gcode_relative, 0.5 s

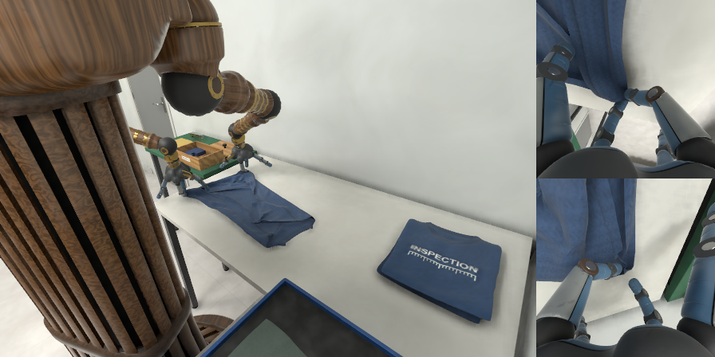R 871 40 28, 36 7 -93, 91 19 37, 25, tips 0 -23 179, 146 0 157, 0 22 179, -146 0 158. L 541 247 30, 19 8 -98, -86 -47 -21, 0, tips 0 11 178, 116 0 177, -2 -9 180, -127 0 172. Base. Camera -422 -579 694, 83 31 -47, 31 -95 -8

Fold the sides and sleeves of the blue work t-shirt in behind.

T1 G91 G1 X-0.9 Y0.0 Z-0.5 A0.0 B-0.1 C0.0 S20.7
T1 M100 (thumb) 0.0 3.4 -1.0
T1 M100 (middle) 0.0 -3.8 -0.2
